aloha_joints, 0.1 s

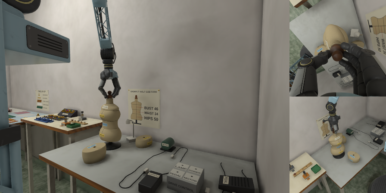R joints 8 42 9 110 -18 26 65, 694 -8 362, 5 -3 -100, 65 -76 5, 31, tips 0 -31 176, 30 17 177, 0 23 178, -30 15 176. Torso joints 761. Camera -273 -475 415, 97 23 -6, 23 -97 0
[0.131, 0.737, 0.164, 1.920, -0.312, 0.461, 1.132, 0.20, 0.000, -0.031, 0.176, 0.030, 0.017, 0.177, 0.000, 0.023, 0.178, -0.030, 0.015, 0.176, 0.761]

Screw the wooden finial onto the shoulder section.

[0.025, 0.731, 0.047, 1.916, -0.190, 0.469, 1.485, 0.10, 0.000, -0.021, 0.173, 0.030, 0.013, 0.175, 0.000, 0.014, 0.175, -0.030, 0.016, 0.176, 0.759]
